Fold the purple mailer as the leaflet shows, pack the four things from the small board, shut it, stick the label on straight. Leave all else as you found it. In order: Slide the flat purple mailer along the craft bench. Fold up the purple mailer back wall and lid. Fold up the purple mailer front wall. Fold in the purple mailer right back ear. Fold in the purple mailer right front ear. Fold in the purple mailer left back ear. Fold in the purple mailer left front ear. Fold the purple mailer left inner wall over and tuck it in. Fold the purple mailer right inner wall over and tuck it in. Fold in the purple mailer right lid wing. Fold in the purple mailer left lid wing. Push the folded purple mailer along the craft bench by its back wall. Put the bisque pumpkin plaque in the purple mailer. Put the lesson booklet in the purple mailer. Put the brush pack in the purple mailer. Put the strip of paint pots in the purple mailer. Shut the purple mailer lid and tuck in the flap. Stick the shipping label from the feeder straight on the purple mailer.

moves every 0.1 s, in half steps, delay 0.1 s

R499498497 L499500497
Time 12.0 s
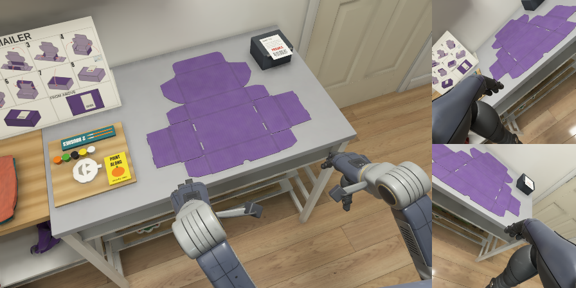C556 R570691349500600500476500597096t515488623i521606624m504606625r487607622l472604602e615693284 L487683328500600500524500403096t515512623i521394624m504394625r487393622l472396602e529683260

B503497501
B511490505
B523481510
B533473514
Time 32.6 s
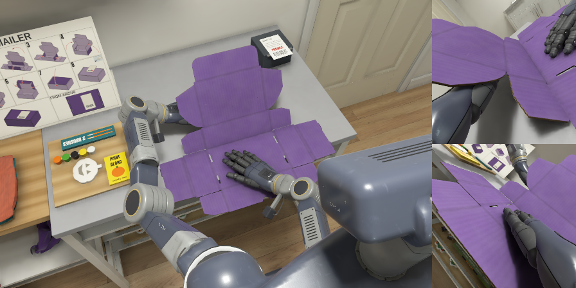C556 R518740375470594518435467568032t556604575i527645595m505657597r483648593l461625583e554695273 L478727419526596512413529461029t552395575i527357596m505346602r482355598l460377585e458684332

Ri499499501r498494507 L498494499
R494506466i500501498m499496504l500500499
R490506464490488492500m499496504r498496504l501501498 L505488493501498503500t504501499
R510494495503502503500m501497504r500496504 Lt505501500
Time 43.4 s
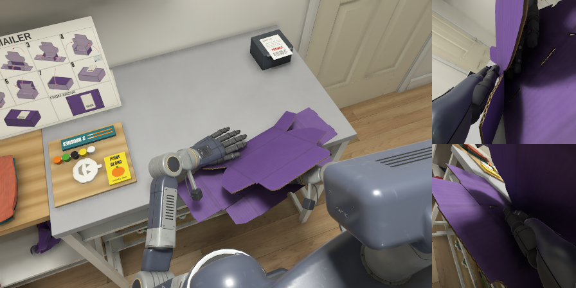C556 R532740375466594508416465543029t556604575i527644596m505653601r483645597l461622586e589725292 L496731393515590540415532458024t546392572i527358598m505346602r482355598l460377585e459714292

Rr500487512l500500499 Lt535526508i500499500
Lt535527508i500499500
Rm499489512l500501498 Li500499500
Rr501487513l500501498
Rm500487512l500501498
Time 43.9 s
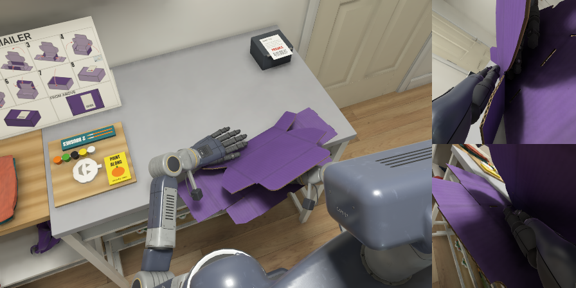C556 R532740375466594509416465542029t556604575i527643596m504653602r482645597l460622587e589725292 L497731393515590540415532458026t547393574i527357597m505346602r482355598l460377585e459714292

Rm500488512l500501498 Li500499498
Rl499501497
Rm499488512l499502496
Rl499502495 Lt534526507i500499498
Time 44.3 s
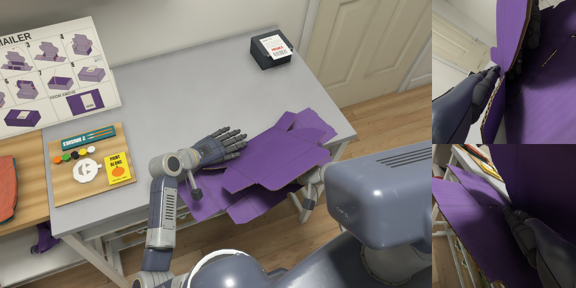C556 R532740375466594509416465542029t556604575i527643596m505654602r482645597l461622586e589725292 L497730393515590540415533458026t547393574i527357598m505346602r482355598l460377585e459714292

Rm499487512l499503494 Li500499498
Rl499503493 Lt534526508i500498497
Rl499502496 Lt533525508i500498497
Rl500499500
Rl501498503
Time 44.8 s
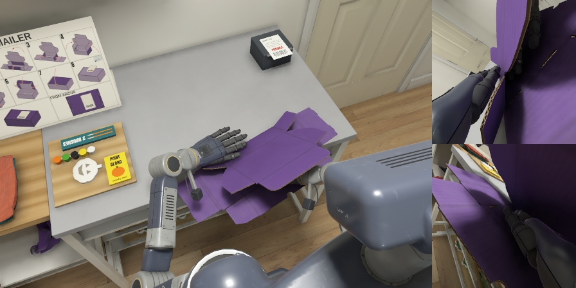C556 R532740375465593508416465543029t556604575i527643596m504654601r482645597l460625582e589725292 L497730393515590540415533458025t547393574i526359600m505346602r482355598l460377585e459714292

Rr501486513
Rm500487513l500499503
hold
Rl500499501 Lt534524507
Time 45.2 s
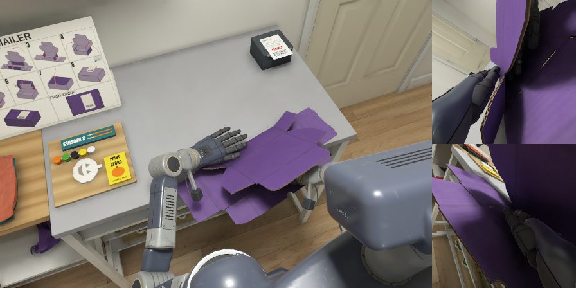C556 R532740375465593508416465543029t556604575i527643596m504654601r482645597l460624584e589725292 L497730393515590540415533458025t546393575i526359600m505346602r482355598l460377585e459714292

Rm499486513l500500499
Rl500500499
Rr501485513l500500501 Lt532522507
Rl500500501
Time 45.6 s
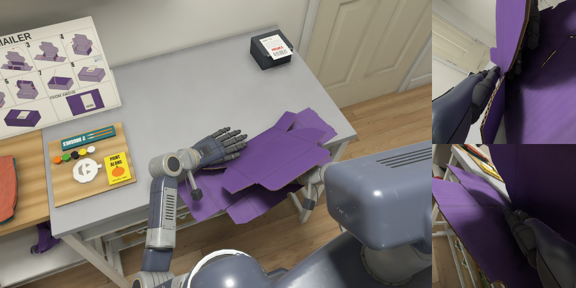C556 R532740375465593508416465543029t556604575i527643596m504654602r482645597l460623584e589725292 L497730393515590540415533458025t546393574i526359600m505346602r482355598l460377585e459714292

Lt533523506
Rl500500499
Rr501485514
Rr501484514l500501498 L508534495502506518500t537525505
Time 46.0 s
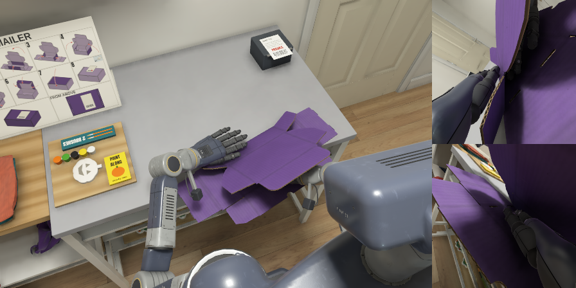C556 R532740375465593508416465543029t556604575i527643596m504653602r482645597l460623585e589725292 L497730393515590540415532458025t545393574i526359600m505346602r482355598l460377585e459714292

Rl500501499 L506526496493502512500t536525505
L501520496484498507500t535525506
Rm500487513r501484514 L497512497483498504500t533524506
Rr501484515l500502497 L495504496482498502500t528522506
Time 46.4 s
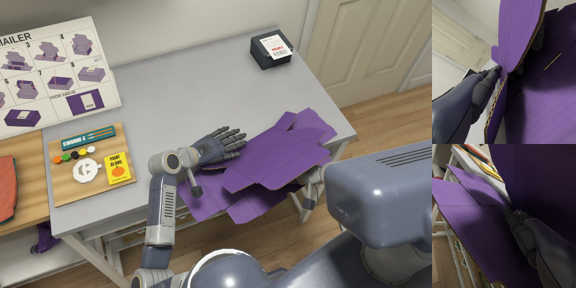C556 R532740375465593508416465542029t556604575i527643596m504653602r483645597l460623585e589725292 L497731393517593534418532454027t551395575i526359600m505346602r482355598l460377585e458713294

L487496506480496496500t525520504
Rm498487513r499484514 L480490518480494492500t520517503
Rr499485514l499501498 L472486534489498496500t514512501
Rm497487512l499501498 L467484547t508509501e481460544
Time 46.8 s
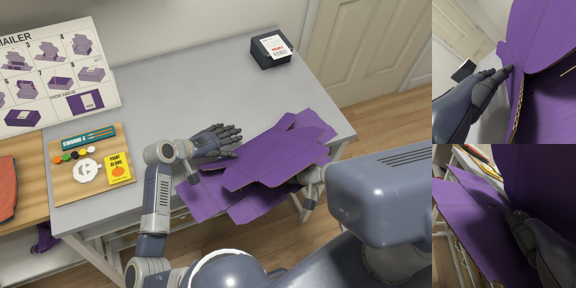C556 R532739375465593508416465542029t556604575i527643596m506653602r484644598l460623585e589725292 L494729395523595518423530444042t573410580i526359600m505346602r482355598l460377585e455709300

Rm497486512r499486513 L461486556t504502499e484458547
Rm497487512l500501498 L455494555501498503500t496497499e491464544
Rm498488511r499486513 L441508541501492503500t483485495e494478526
Rl500501499 L426518518501486503500t480483495e491490501
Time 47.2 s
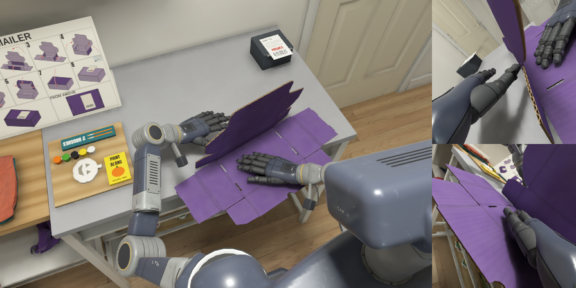C556 R532739375465593508416465542029t556604575i527643596m505653603r483644598l460622586e589724292 L487726404523596517423529444048t580416580i526359600m505346602r482355598l460377585e452700310

Rm497488511r498486513l500501498 L414516488499482504500t483486495e485502473
Rr498486512 L411506463499480504500t493494498e481508454
L417500448497482503500t494497499e481510445
Rm497489511 L422496442496484505500e483508444
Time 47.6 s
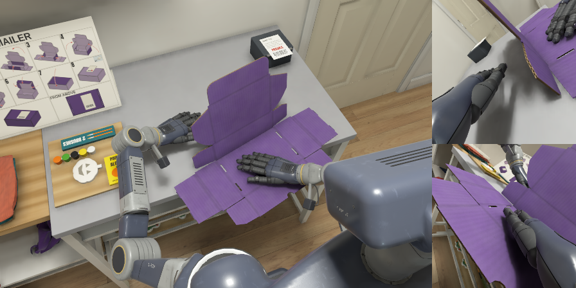C556 R532739375465593509416465542029t556604575i527643596m505653602r483644598l460622586e589724292 L470729406520596519429527435030t560398575i526359600m505346602r482355598l460377585e449700306

Rr499487512l500501497 L428492436496486505500e484506442
Rl500502497 L435486430494486504500t499499500
Rl500502496 L442484424494486504500
Rr499487512l500501496 L454486420493486506500
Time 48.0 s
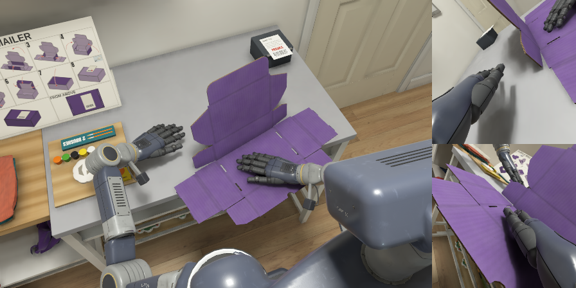C556 R532739375465593509416465542029t556604575i527643596m504653602r482644598l460622587e589724292 L451727390514597518437523426028t556396575i526359600m505346602r482355598l460377585e446702293

Rm498489511 L485488412492488505500
Rr499487512 L516492410492492503500e519526428
Rm498489511l500500501 L540494413492494503500
Rm498489510 L552496415492494503500t501500500
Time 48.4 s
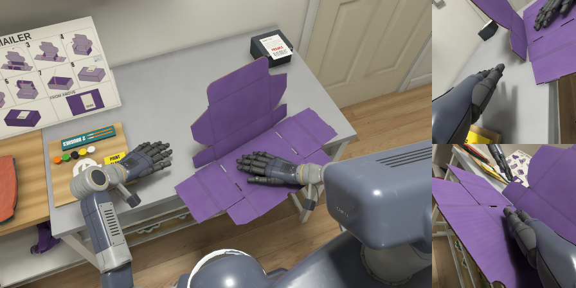C556 R532740375465593509416465542029t556604575i527643596m504653602r482645598l460622584e589725292 L446724374509598515443518420028t556396575i526359600m505346602r482355598l460377585e448706278

Rl500499503 L558496417492494503500
R504522500l500500501 L557504421492496503500t501500500
R504516500r499488512 L551532434495498502500t497499500e573538456
R503510499 L544554453
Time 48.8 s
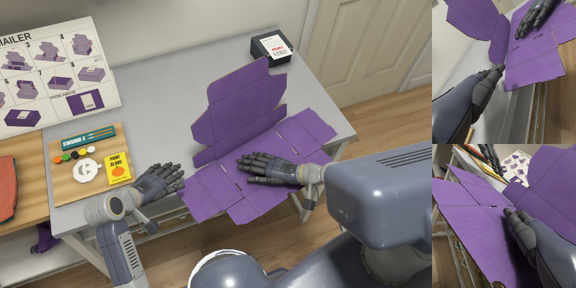C556 R532739375465593508416465542029t556604575i527643596m504653602r482645598l460623586e589725292 L457724352505599511447512416029t557397574i526359600m505346602r482355598l460377585e460715265

R502504501m498489510l500500499 L526554478498500499500t499500500
R502502501m498489510l500501499 L508544497t501500500
R499506502m498492508r499489510l500500499 L492526510497506501500
R494510504492504493500m498494506 L479512520497510501500
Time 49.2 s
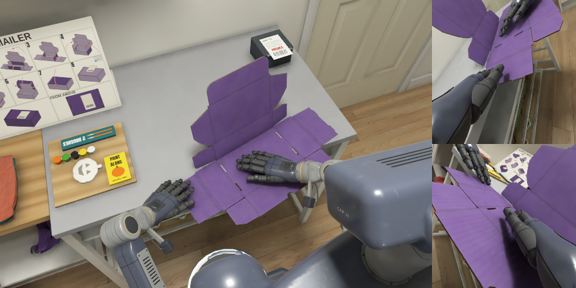C556 R531738375467594507416467542027t556604575i527643596m504649606r482641602l460623585e591726295 L463734346505599510448512416029t555396574i526358599m505345601r482355598l460377585e474721261

R487512506494506493500m499495505r500491508 L470508533495512502500i500499498m499502502
R484514507494506493500m499496504r500492507 L465506540495514502500i499499498m498502503
R483514504494504493500m499497503r501493506e512506520 L462506543497514503500i498499498m498503504
R483514504494504493500m500496504r501494505e513506522 L462504543497514503500i498499498m497504504
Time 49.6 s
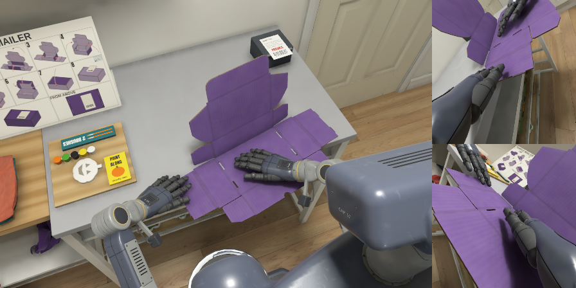C556 R529737376468594508417468545027t556604575i527643596m503648607r481640603l460623585e592726296 L458735352507599510440512421031t556396574i528356597m506344598r483355597l460377585e464717264

R483514504493504495500m501497503 L465504540497514503500m497505505
R486512503493504495500m501498502r502495504 L470504538497512503500i497500498m497505505
R489512502m501498502r501496503 L474504533497508503500i498499498
R492512499494502493500m501499501r501497502 L481504527496506505500i498499497m497504505
